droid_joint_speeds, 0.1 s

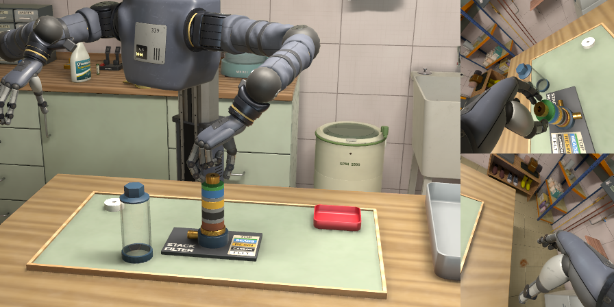R joints 81 15 -72 92 -134 94 -112, 593 7 241, 0 0 -100, 100 0 0, 96, tips 15 -12 123, 21 106 124, 4 106 125, -13 107 122, -28 104 102. L joints 101 76 -109 65 129 -65 -65, 526 542 181, -1 1 -100, -72 69 1, 39, tips 15 -20 124, 24 -74 125, 6 -74 125, -10 -40 66, -22 -40 59. Torso joints 749. Base. Camera 1605 1353 693, -77 -55 -33, -58 81 0

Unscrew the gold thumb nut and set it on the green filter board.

[0.00, 0.01, 0.00, 0.03, 0.00, 0.01, 0.01, 0.00, 0.000, 0.000, 0.000, 0.000, 0.000, 0.000, 0.000, 0.000, 0.000, 0.000, 0.000, 0.000, 0.000, 0.000, 0.000, -0.35, -0.79, 0.23, -1.37, 0.23, -1.47, -1.88, 0.60, 0.000, 0.000, 0.000, 0.000, 0.000, 0.000, 0.000, 0.000, 0.000, 0.000, 0.000, 0.000, 0.000, 0.000, 0.000, 0.000, 0.000, 0.000, 0.00]
